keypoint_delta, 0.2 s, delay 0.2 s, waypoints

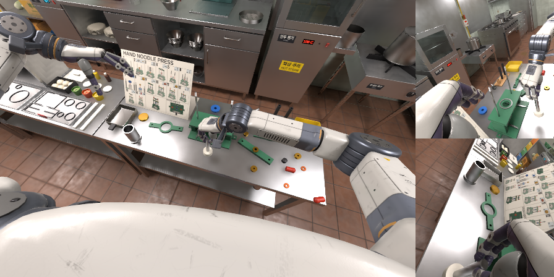R 0 574 353, 0 100 0, -85 0 53, 7, tips 16 35 124, 24 57 125, 6 58 126, -10 42 56, -22 42 51. L -304 344 431, 39 90 -21, -84 26 -47, 96, tips 15 12 123, 21 -106 124, 4 -106 125, -13 -107 122, -28 -104 102. Base. Head 9 58. Camera 1502, 0 85 53, 100 0 0

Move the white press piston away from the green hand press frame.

R577524464494499502507499494t500513495i499494498m499492496r500499501l501499501 L500500500501500499501500499 B500500500 E500500
